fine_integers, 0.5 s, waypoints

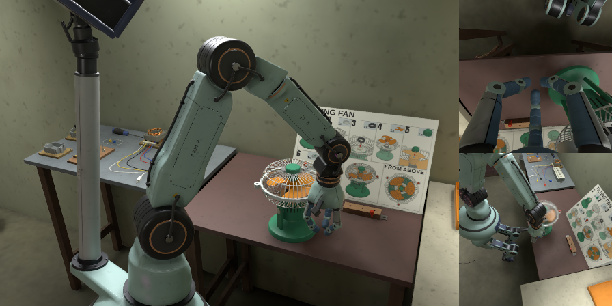R 354 -187 83, 2 5 -100, 31 95 5, 17, tips 0 -17 146, 15 8 146, -15 8 146. Base. Camera -505 -633 797, 66 60 -45, 65 -76 -5
35375,-18678,8326,4920,30917,766,1725,0,-1657,14610,1457,812,14629,-1450,812,14644,0,0,0

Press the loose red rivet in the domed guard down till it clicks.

35173,-18749,7790,4943,31050,265,1729,0,-1667,14610,1430,746,14628,-1387,839,14641,12,10,3
